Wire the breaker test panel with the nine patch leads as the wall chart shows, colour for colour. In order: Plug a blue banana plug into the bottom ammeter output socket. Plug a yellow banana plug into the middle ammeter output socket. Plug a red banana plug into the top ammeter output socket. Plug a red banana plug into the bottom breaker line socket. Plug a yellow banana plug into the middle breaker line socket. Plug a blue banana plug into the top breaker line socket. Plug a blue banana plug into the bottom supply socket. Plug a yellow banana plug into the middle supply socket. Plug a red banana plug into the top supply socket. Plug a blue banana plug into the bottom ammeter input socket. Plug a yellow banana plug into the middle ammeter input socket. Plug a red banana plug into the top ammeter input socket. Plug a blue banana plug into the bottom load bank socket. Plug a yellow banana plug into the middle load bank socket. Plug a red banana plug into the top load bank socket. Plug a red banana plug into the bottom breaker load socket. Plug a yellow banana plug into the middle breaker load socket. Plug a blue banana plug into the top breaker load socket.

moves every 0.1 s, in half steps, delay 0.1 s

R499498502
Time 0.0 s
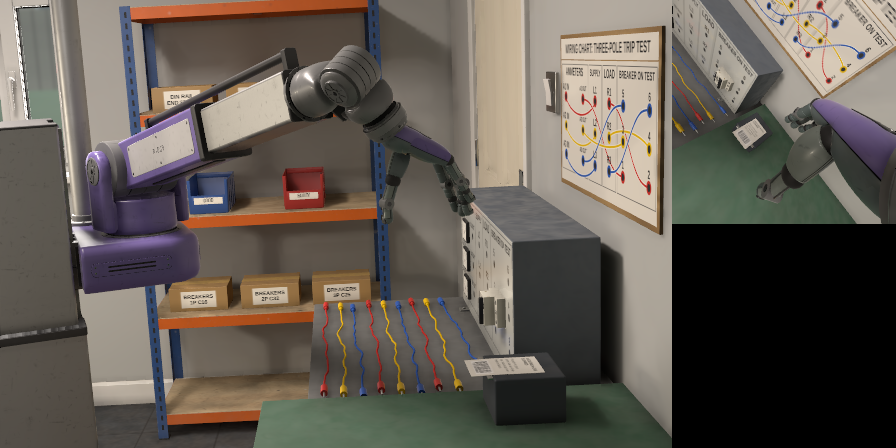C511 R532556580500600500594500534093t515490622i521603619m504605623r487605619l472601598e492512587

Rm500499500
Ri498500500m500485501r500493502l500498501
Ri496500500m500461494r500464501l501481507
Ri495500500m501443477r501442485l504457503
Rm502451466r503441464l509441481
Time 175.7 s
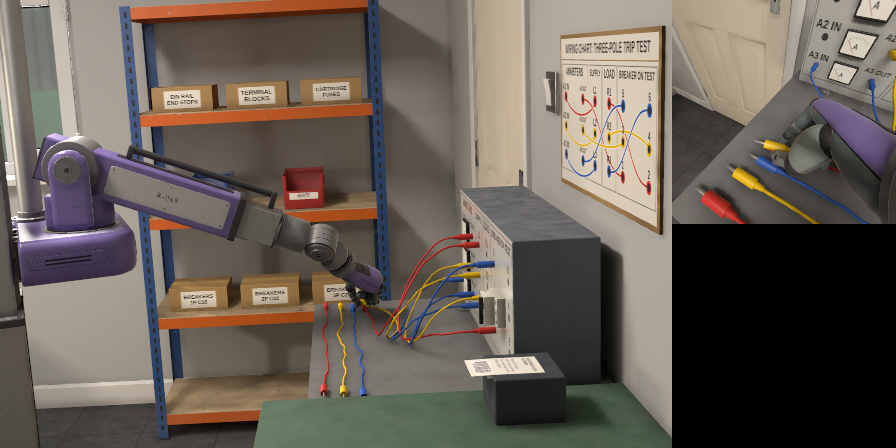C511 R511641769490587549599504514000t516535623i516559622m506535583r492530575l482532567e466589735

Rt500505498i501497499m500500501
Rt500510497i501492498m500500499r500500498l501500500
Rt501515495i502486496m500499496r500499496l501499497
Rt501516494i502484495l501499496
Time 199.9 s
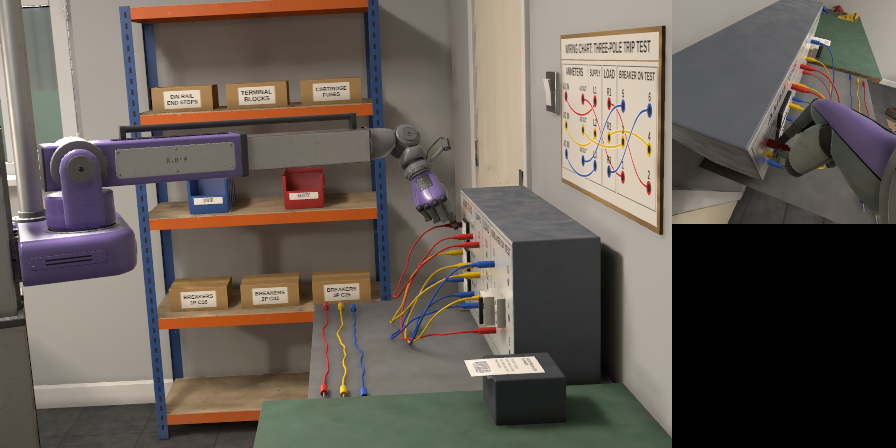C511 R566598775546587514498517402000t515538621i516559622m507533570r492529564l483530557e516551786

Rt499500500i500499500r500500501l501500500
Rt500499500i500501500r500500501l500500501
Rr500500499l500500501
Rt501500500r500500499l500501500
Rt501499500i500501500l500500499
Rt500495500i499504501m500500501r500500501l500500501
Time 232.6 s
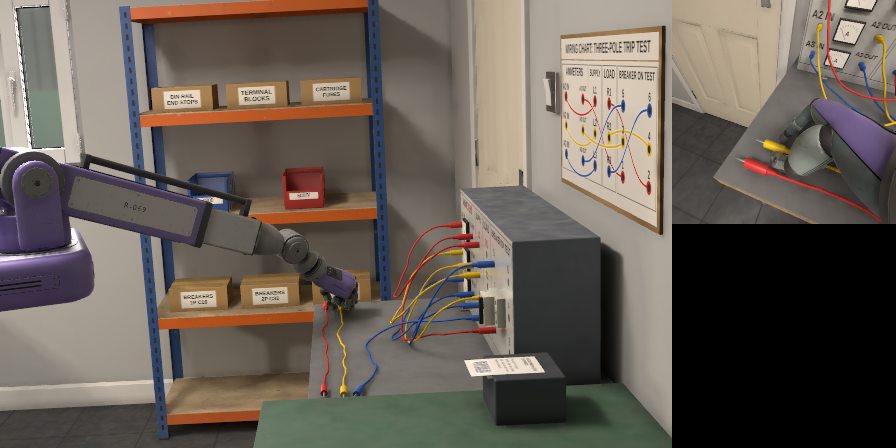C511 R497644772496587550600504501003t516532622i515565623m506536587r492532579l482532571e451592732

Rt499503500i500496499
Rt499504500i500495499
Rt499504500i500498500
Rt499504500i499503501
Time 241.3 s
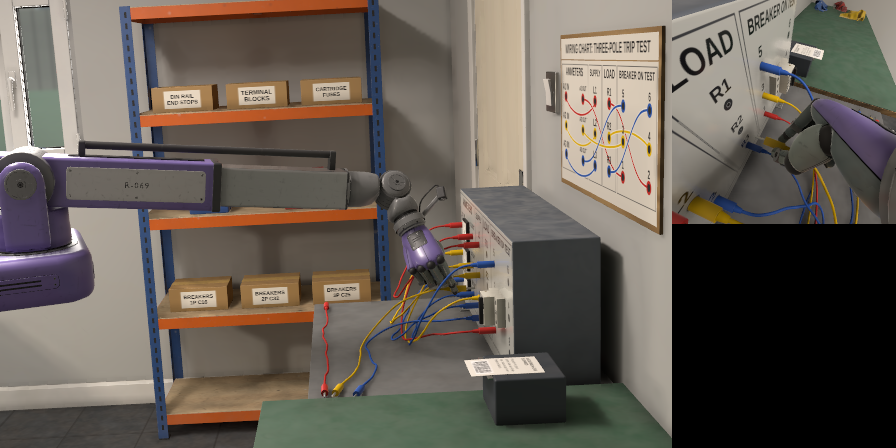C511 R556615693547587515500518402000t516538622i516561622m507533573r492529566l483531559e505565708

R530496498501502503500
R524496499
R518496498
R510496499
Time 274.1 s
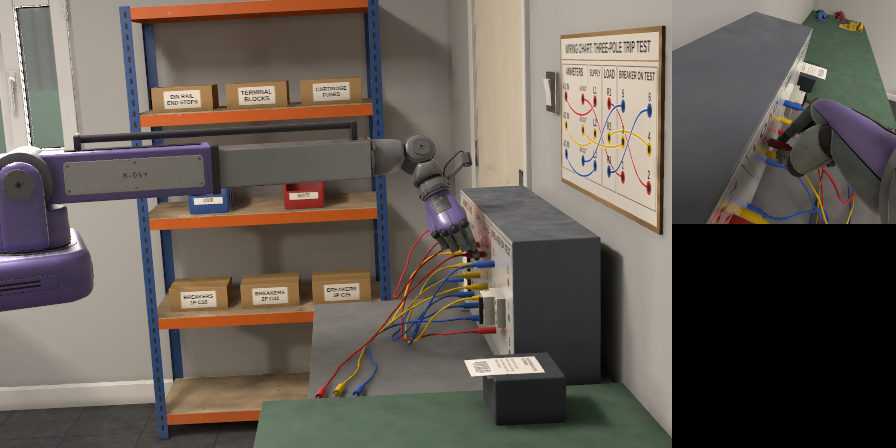C511 R567598694544589515499517402000t510539621i516560622m507532570r492529564l483531557e518550708

Rt510530483
hold
hold
R504498501
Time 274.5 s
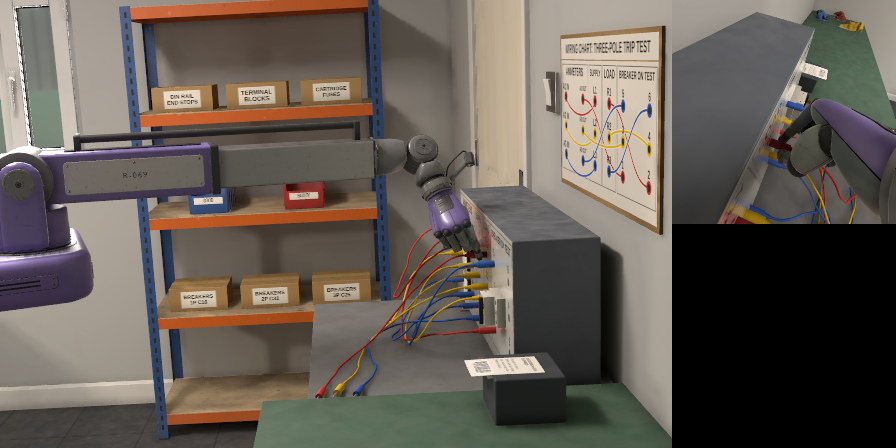C511 R567598694544589515499517402000t508540620i516560622m507532570r492529564l483531556e518550708

R498498499
R494498498
R493498500500498500500
hold
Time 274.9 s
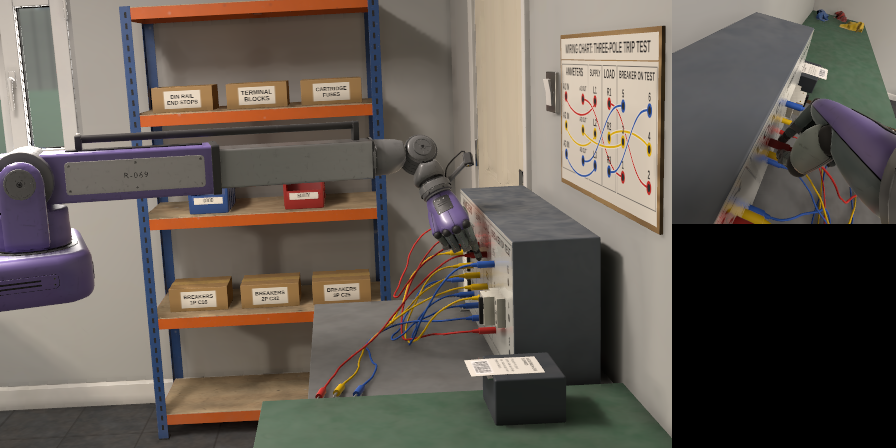C511 R567598694544588515500517402000t510539621i516560622m507532570r492529564l483531556e516550708

R496498499
hold
R498498499
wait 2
Rt506524489i505474490
Rt502508497i501491498
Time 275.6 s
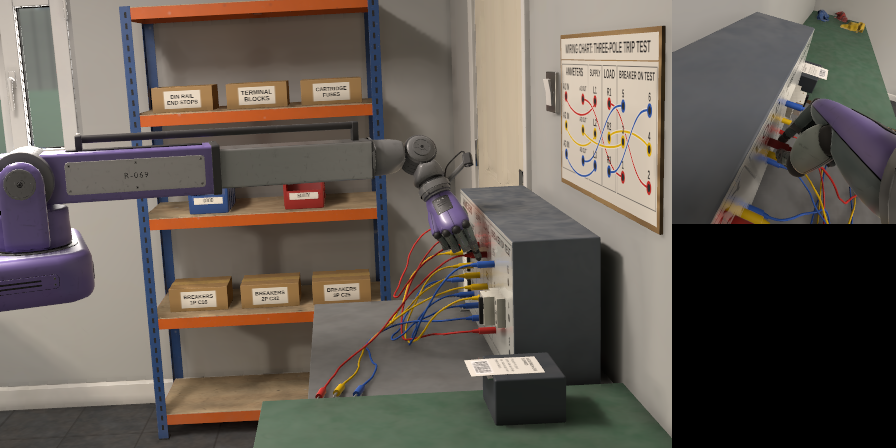C511 R567598694544588516500517402000t510539621i516560622m507532570r492529564l483531556e516550708

Rt500499500i500501500r501500500
Rr500500501
Rr499500500
Rt500500499i500501500r499500500
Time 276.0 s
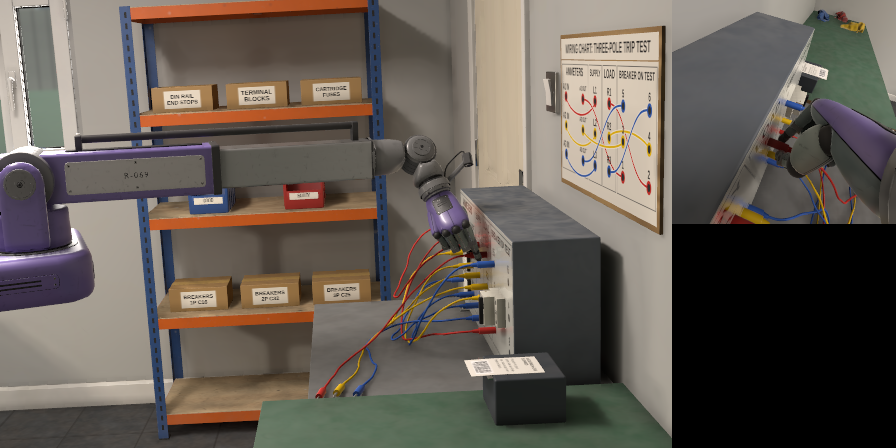C511 R566598694544588516500517402000t510537621i516563622m507532570r492529565l483531557e516550708

Rt501498499i500502500r500500499
Rt502491500i499506501m500500504r500500503l500499503
Rt503490501i499507501m500501507r500499505l499500505
Rt503493501i499504500m500500509r499502509l499501510
R497496498t503498501i499500500m500503509r499502507l499501506
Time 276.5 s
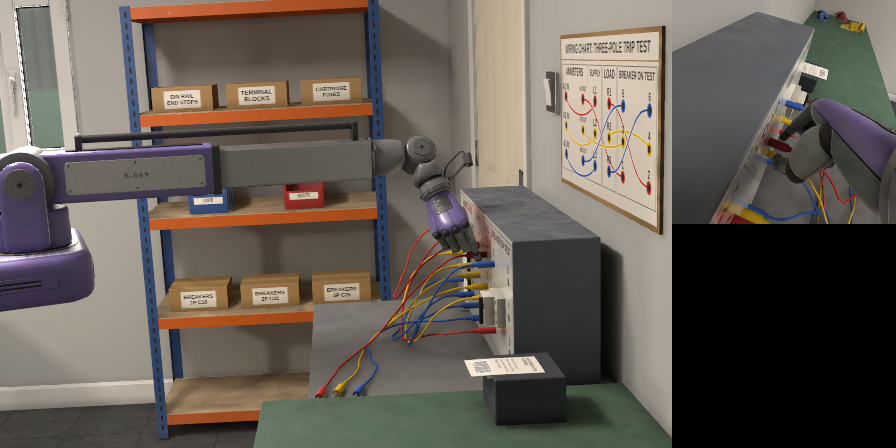C511 R566598694544588516500517402008t513528621i515569623m507532577r492529571l482531562e516550708

R488484500i500498500m500502507r499502505l500502505
R478472500m500503505r500501503l500501502
R460466500r500501503l500501505
R439468498m500502503
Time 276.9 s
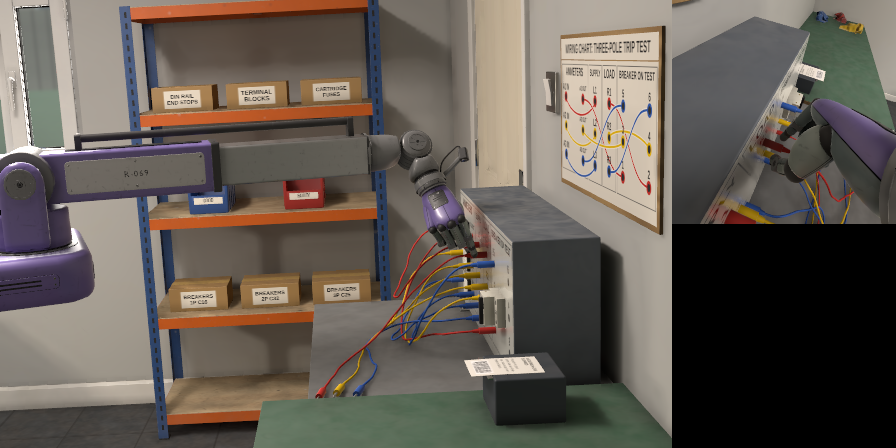C511 R562594694544588516500517402009t515527622i515567623m507536584r492531577l482532568e512546708

R419476499
R405484499
R397492499
R398494498
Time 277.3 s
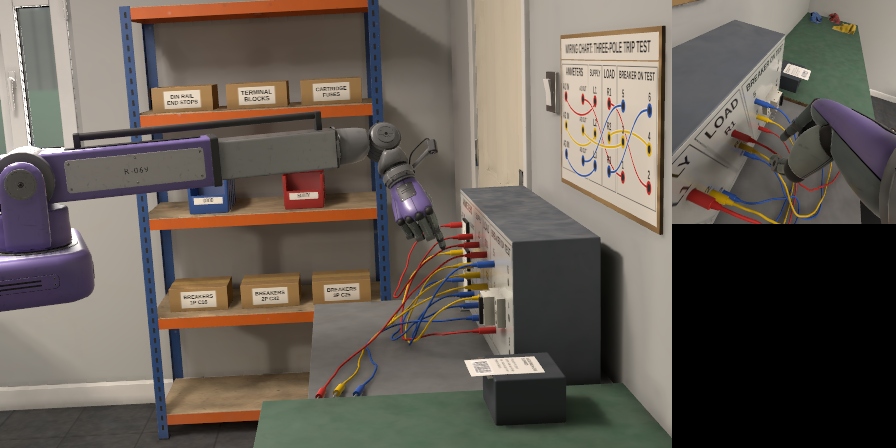C511 R544590694544588516500517402009t515527622i515567623m507537586r492531578l482532570e494544707

R406498498
R417500498
R438500500
R458500499
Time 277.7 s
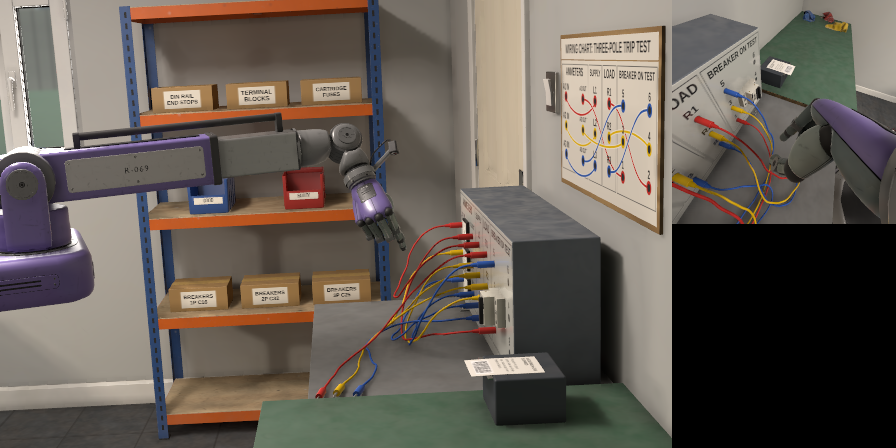C511 R527590694544588516500517402009t515527622i515567623m507537586r492532578l482532570e477544707

R478500497
hold
R498498499
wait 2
B499497500
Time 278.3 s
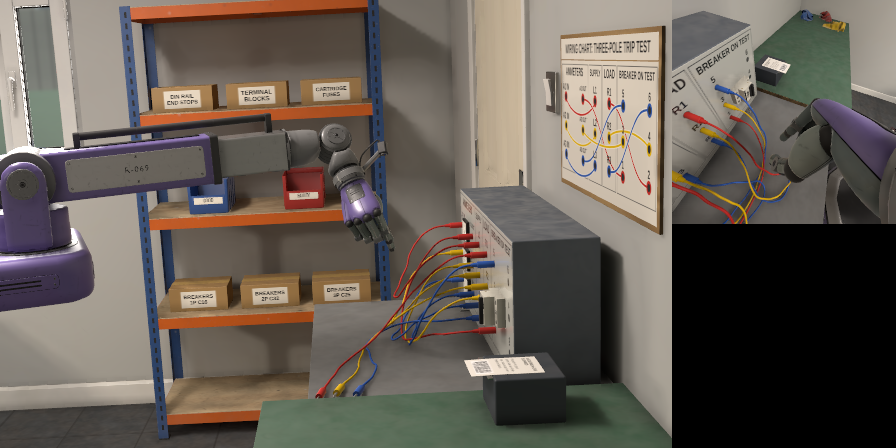C511 R524590693544588516500517402009t515527622i515567623m507537586r492532578l482532570e474544707

B495488500
B489475500
R498498492 B484463500
B480454500
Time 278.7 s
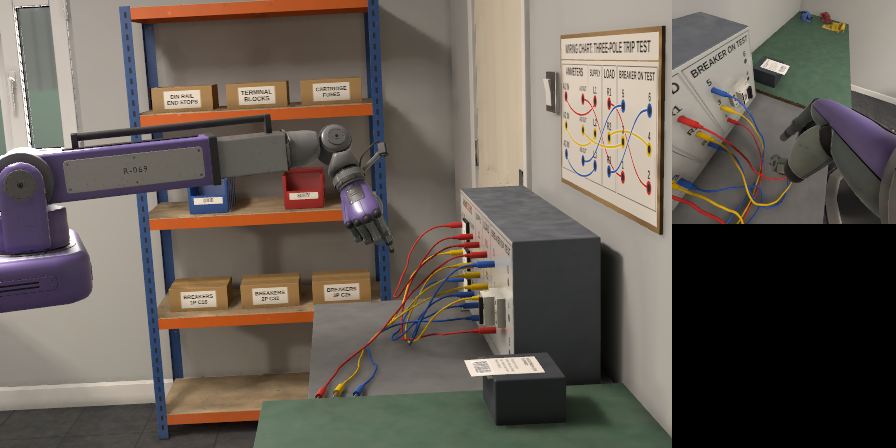C511 R524590686544589515500517401009t515527622i515567623m507537586r492532578l482532570e474544696

B477448500
B475445500
B475445500
B477449500
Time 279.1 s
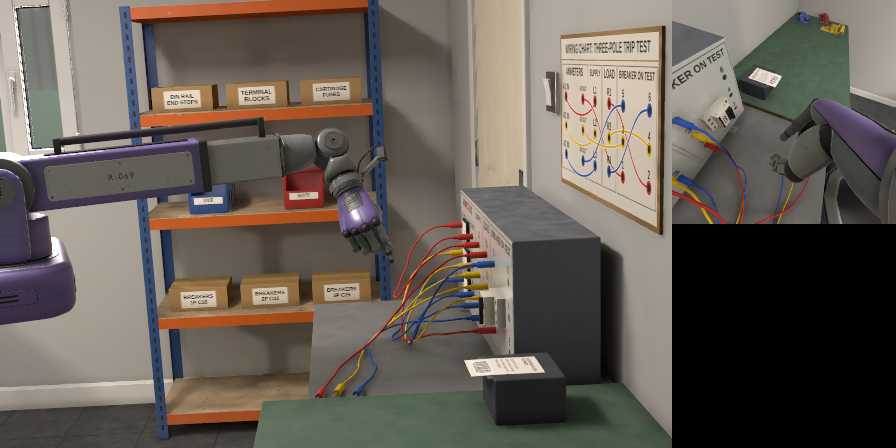C511 R522590665544588516500517402009t515527622i515567623m507537586r492532578l482532570e473544678

B481456500
B485465500
B490477500
B495489500
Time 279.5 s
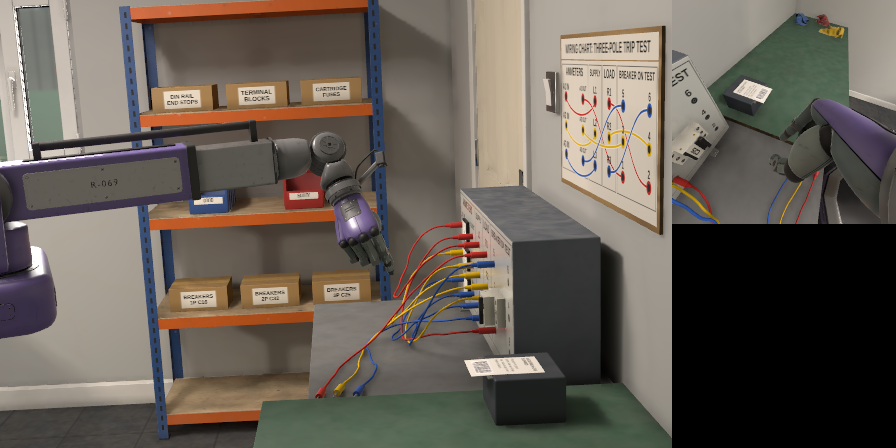C511 R521590642544588516500518402009t515527622i515567623m507537586r492532578l482532570e471544655

hold
hold
hold
hold
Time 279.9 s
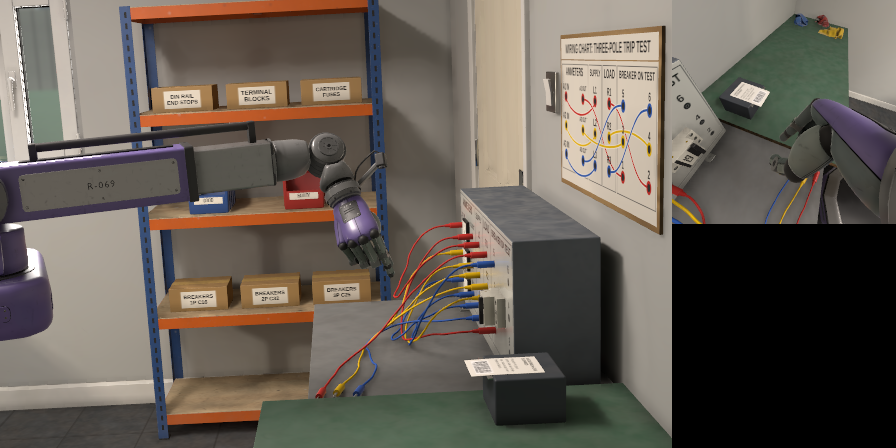C511 R521590641544588516500517402009t515527622i515567623m507537586r492532578l482532570e471544654

R494506498495492504500t500502500i500497500
R488518500489482509500t500503499i500496499
R480530501480472516500t501510497i501490498m500499498r500499497l501499499
R476536501474464521500t501500500i500502500m499500500r500500499l500500501
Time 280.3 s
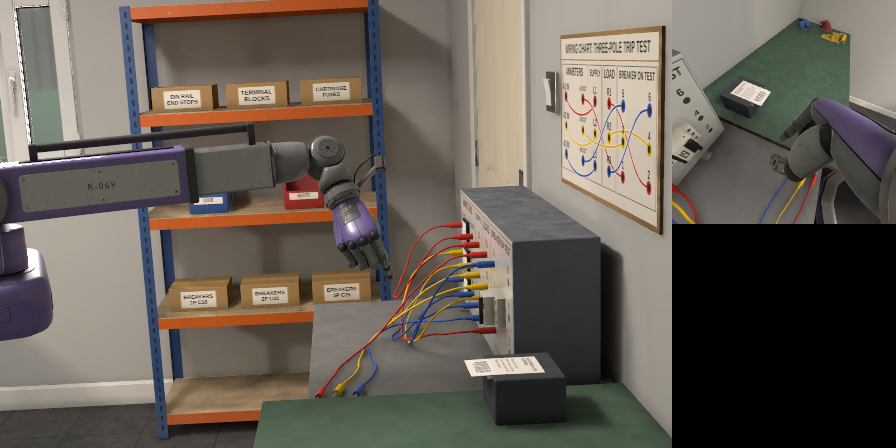C511 R519593641539591514508512401005t515530621i516564622m507537586r492531578l482532570e470547655

R471540500471460522500t501506498i501496499m500499499r500500498l501500500
R470544502472458525500t501515494i502485496m500498496r500499496l501500497
R472542503472458525500t503526488i505473490
R472544503470458523500m500498496r500499496l501499496
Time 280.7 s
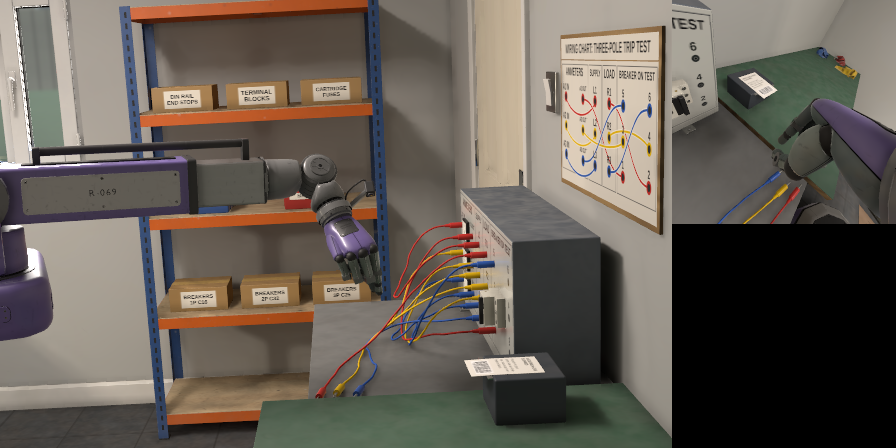C511 R513602641520598503535496407000t516542618i517553620m506535583r492531575l482532568e465555657

R473544501471458522500t499491505i499510503m500501503r500501503l500500504
R473546504473458523500t499487505i498514503m500501503r500501503l500500504
R473546504472458525500m500501503r499501503
R473546504472458525500i499506501m500501502l500501502
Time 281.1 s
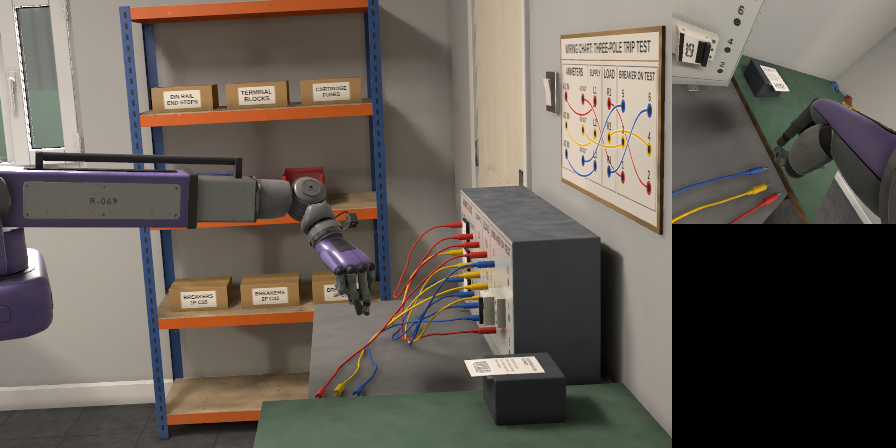C511 R507612642505599486563486424000t515534621i516562622m506535585r492531577l482531569e460564659

R474548502473460523500m500501502
R476550503473460523500
R476550503471458522500i500499500
R476548503470458523500
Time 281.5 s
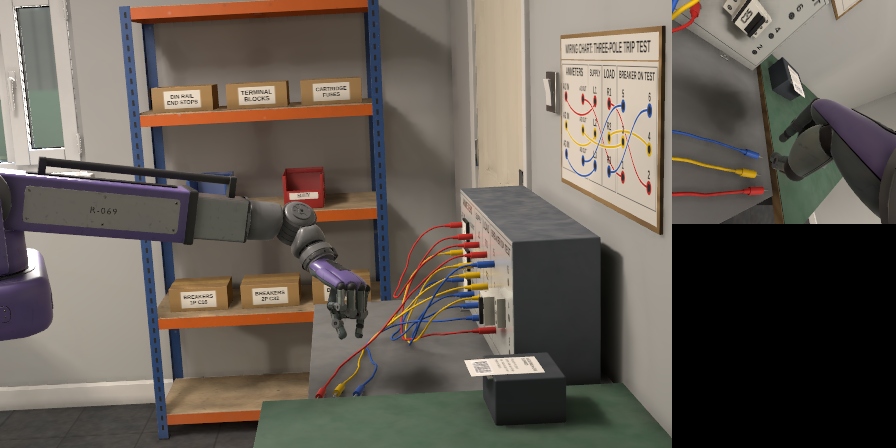C511 R502622642496594466585485449006t515530622i515565623m506536587r491532578l482532570e454574661

R472546503472458525500t500501500
R466546504473458523500
R462542504473460523500
R462536504474462521500
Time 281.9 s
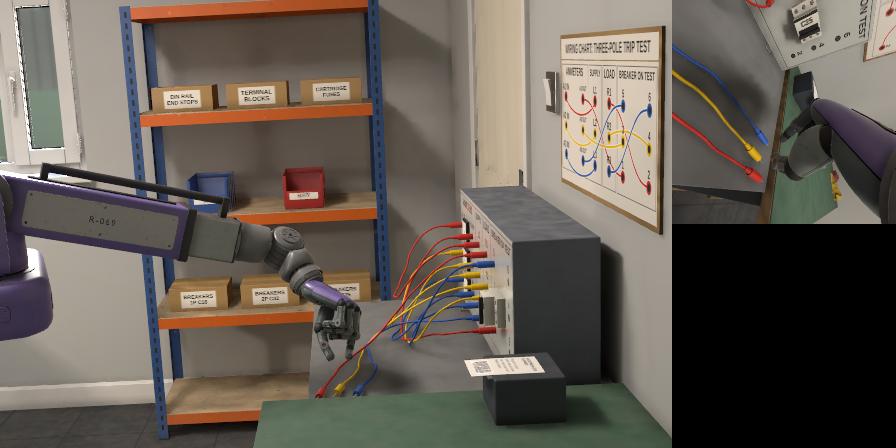C511 R495632642495584445598493480005t515531622i515564623m506536587r491532578l482532570e447583663

R468526501481470518500
R478518500487480513500
R488510500494490506500
R494504498498494503500
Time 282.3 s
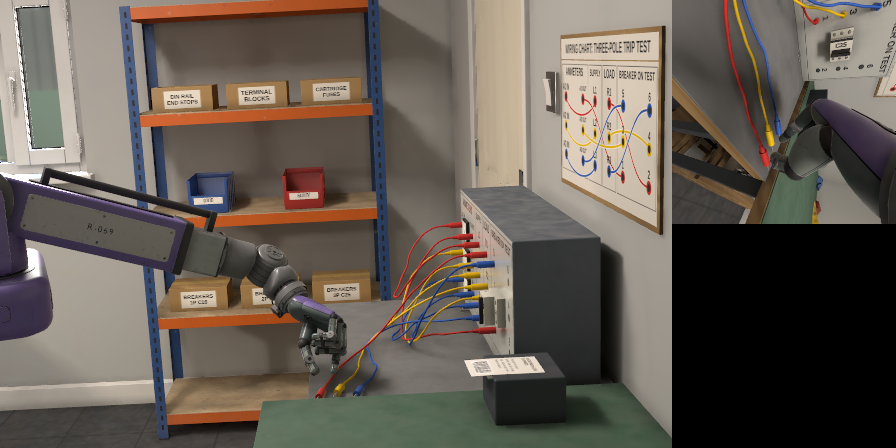C511 R490637642497575433600503499004t515531622i515564623m506536587r491532578l482532570e442587663

hold
R498498499500500500500
hold
hold
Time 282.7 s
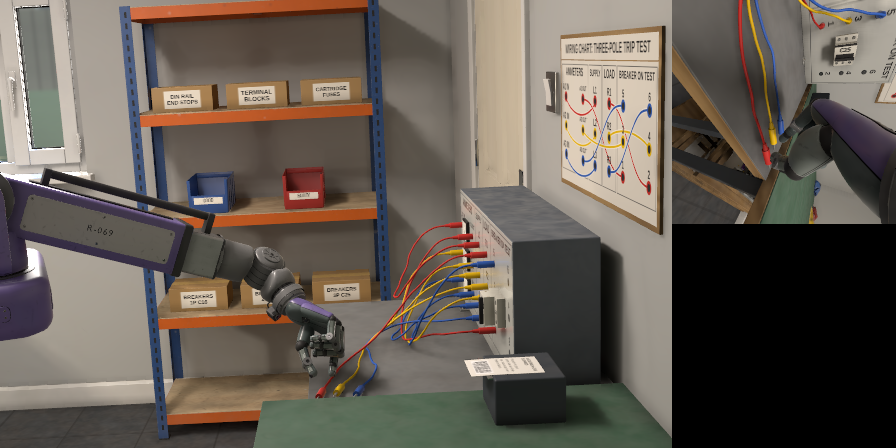C511 R489637642498574433600504501004t515531622i515564623m506536587r491532578l482532570e442587663

hold
hold
hold
R501500498
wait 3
R498502492500508500500
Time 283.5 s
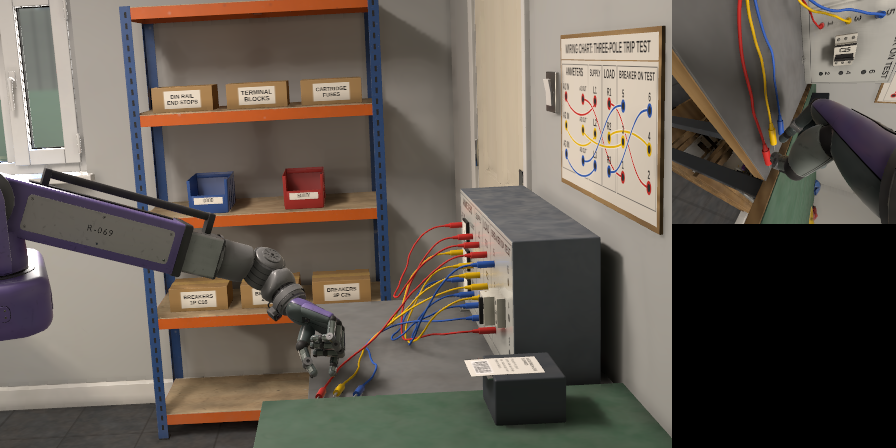C511 R490637642498574433600504501004t515531622i515564623m506536587r491532578l482532570e442587663

R498504484500516500500
R497506479500522500500
R495508478500524500500
R496518481500522500500
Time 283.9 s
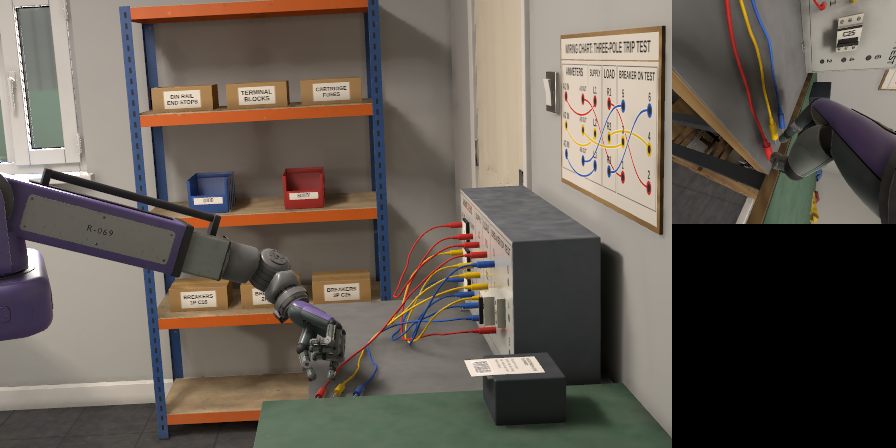C511 R489639638489574434599503487004t515531622i515564623m506536587r491532578l482532570e445589663

R499524487500514500500t500502500i500498500
R500524493500508500500t500504499i500496500m500500499l501500500
R503518495t500501500i500499500m499500500
Rm499500500
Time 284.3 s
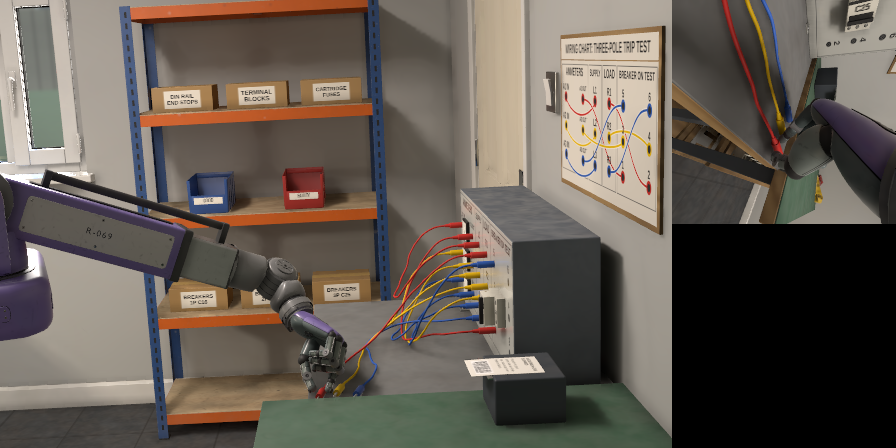C511 R489644637484574435598503480001t515533622i516562622m506536586r491532578l482532570e448593663

Rm500500501l500501501
Rt500501500i500498500m501500500
Rt500505500i501495499
hold
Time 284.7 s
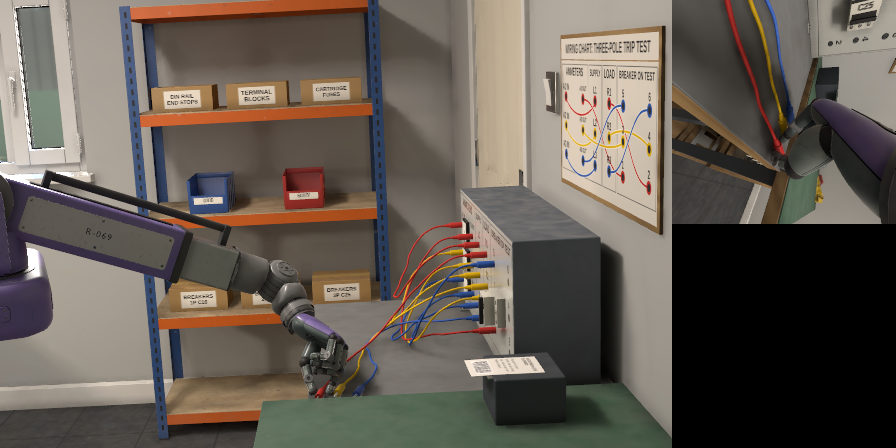C511 R489644637484574435598503480000t515534622i516560622m506536587r491532578l481532570e448593663

Rt500502500i501496499
Rt501503498i500497499m500500499l501500500
Rt501507497i500495499m500498496r501499496l502499496
Rm500498496
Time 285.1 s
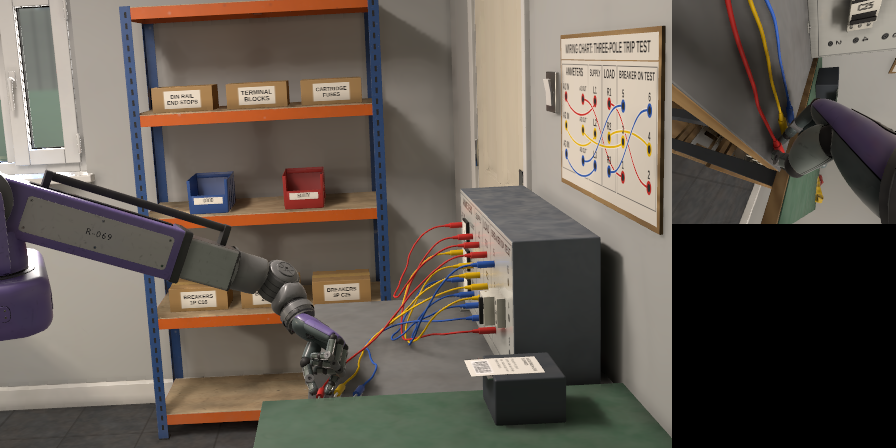C511 R489644637484574435598504480000t515535622i516559622m507536585r491531577l482532569e448593663

Rt501506498i501495499m500498496r500499496l502499496
Rt501506498i501493498m500498496r500499496l501499496
Rm500498496r500499496
Rm500499496r500499496l501500497
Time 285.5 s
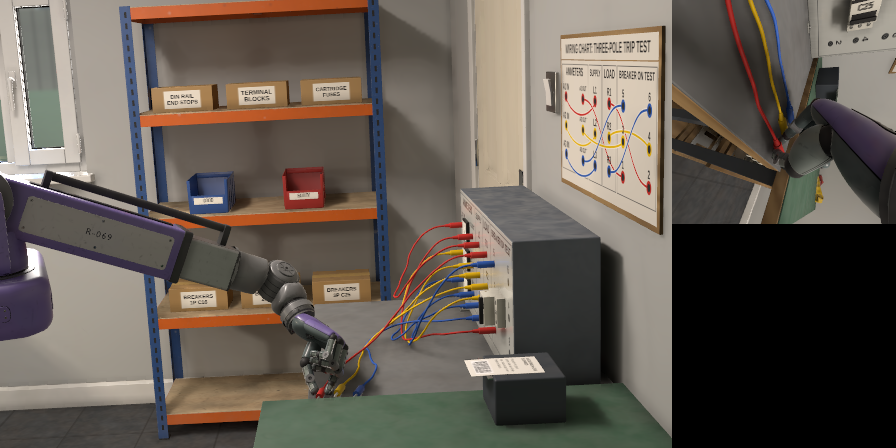C511 R489644637484574435598503480000t515536622i516559622m507533580r492530572l483530564e448593663

Rt501507498i501494499m500499496r500499496
R500492500
R500478500m500500497r500500496l500501499
R511472502500502500500
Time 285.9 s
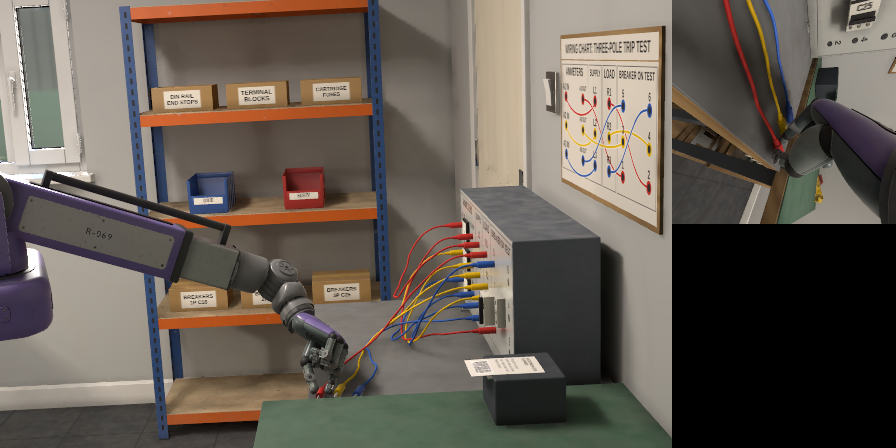C511 R489642637484574435598504480000t515536622i516559622m507532576r492529569l483531561e448592663

R533478508500506500500
R543490511500508500500m500500499r500500497l501500500
R537502510500506500500
R518506505500504500500m500500499l501500500
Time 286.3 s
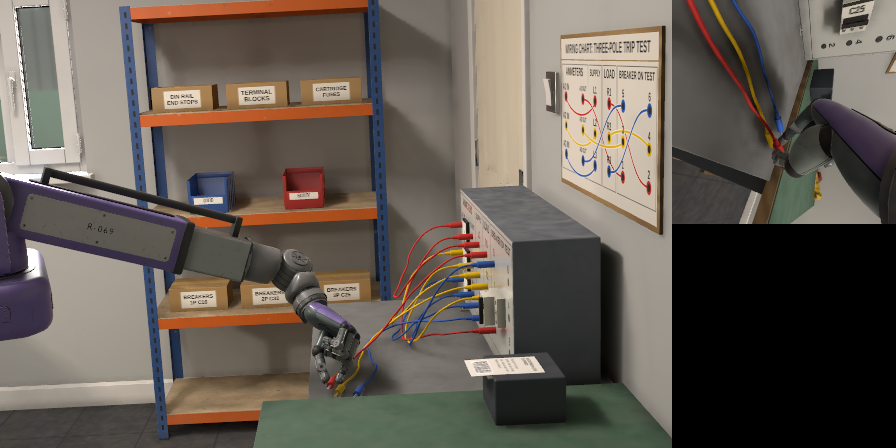C511 R496640639481574436597504476000t515536622i516559622m507533574r492529567l483531560e456590666

R507504500i501494498m500500499r500500497
hold
hold
hold
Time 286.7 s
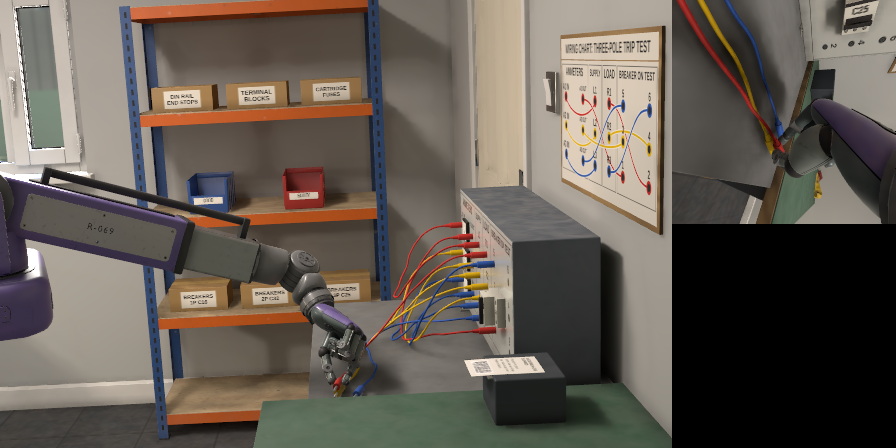C511 R497640639480574436597504475000t515536622i517559621m507533573r492529566l483531559e457591666

R498504499
R498508499t501505498i500496499m500500501r499500499
Rt501504499i500497500m500500502r499500501l500500503
Rt502503499i500498500m500501504r499500502l500500504
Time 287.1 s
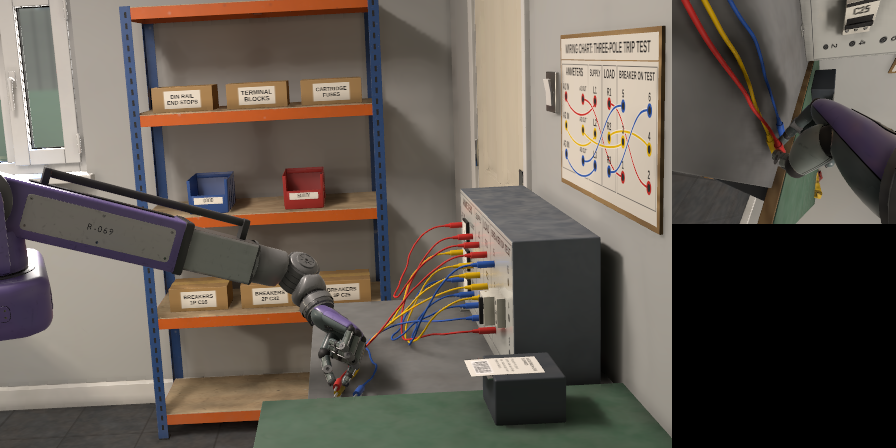C511 R497641639480574436597504475000t514536622i516560622m507533574r492529567l483531559e457592666

Rm500501505r500500503l500500505
Rt501502500m500501505r500501503l501500505
Ri500498500r500501503
Rt502507498i501494499r500500501
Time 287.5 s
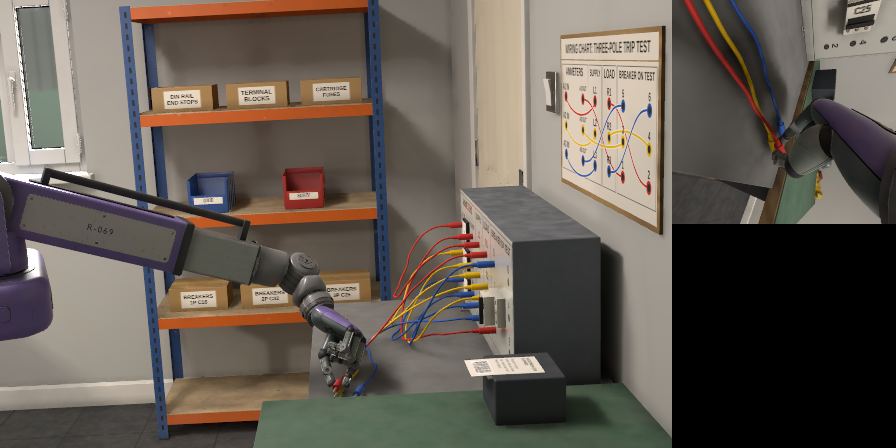C511 R497641639480574436597504475000t515534622i516559622m507534580r492530572l483531564e457592666

Rt502509497i501494498m500500498r500499497l501501499
Rm500499497r500499496l501500498
Rt502509497i501493498m500499496r500499496l501500497
R501494498500494500500t502507498i501494499m500499496r500499496l501500498
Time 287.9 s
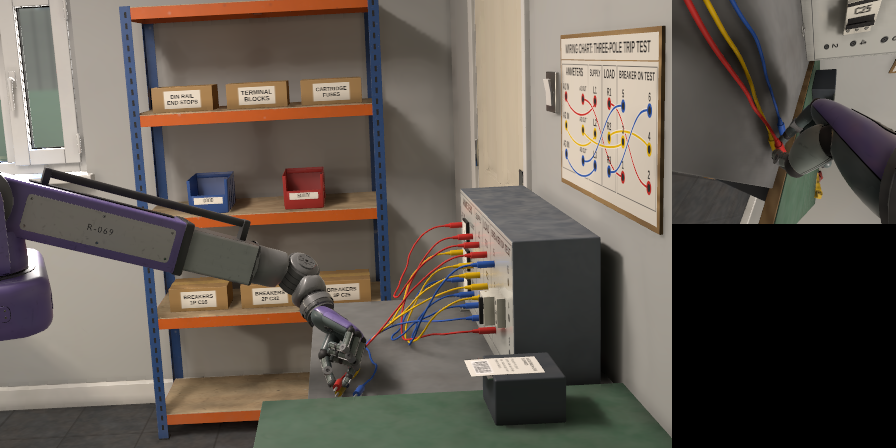C511 R497641639480574436597504475000t515536622i516559621m507533577r492529570l483531562e457592666

R506484499501486498500
R513472499501474498500t501506498m500500498r500500497l500500499
R518464498502462501500i501493498
R527466496502456501500t501508497i501492498m500500499r500500497
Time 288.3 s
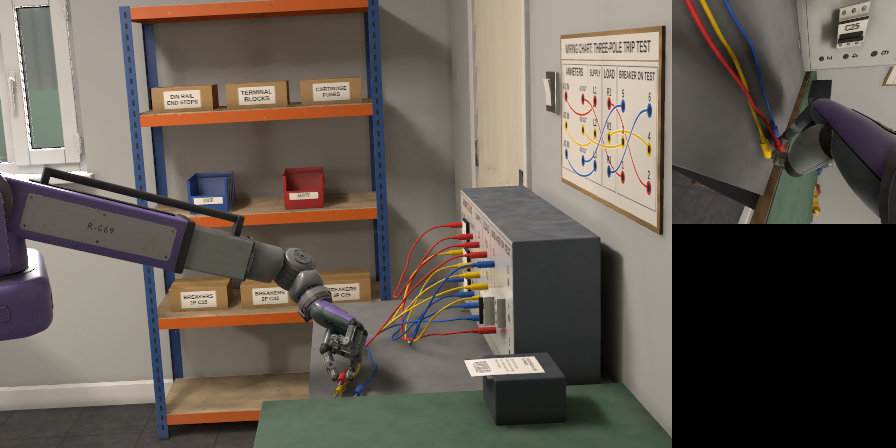C511 R500637639491575434600504491000t516536622i516559622m507533574r492529568l483531560e454587663

R537476495501454498500t501510496i501490497m500500498r500500497l501500499
R545486496502454497500t501511496i502489497m500500497r500500497l501500498
R548492496501452498500t501512495i502487496m500500497r499500497
R549494494503452499500t501514495i502486496r499500497
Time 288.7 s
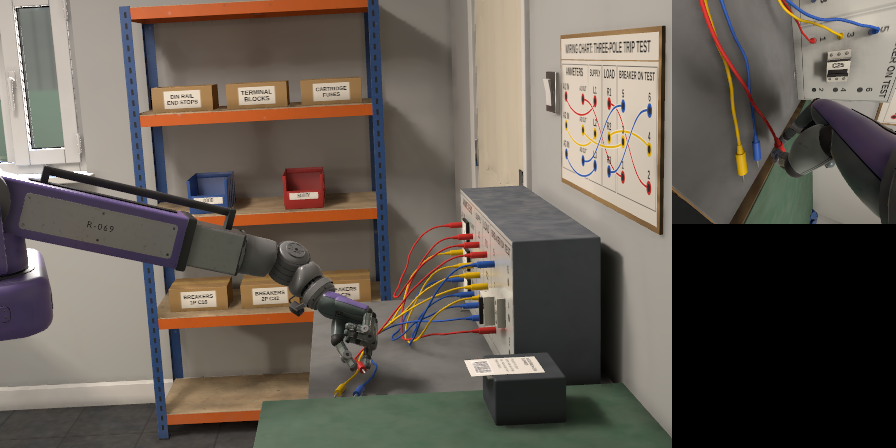C511 R509633639513575435597504524000t516536622i516559622m507533571r492529565l483531558e454584654

R551494495503452499500t501515494
R551494495503452499500m500500499
R552496494503452499500t502515494l501500500
R550496493504452498500
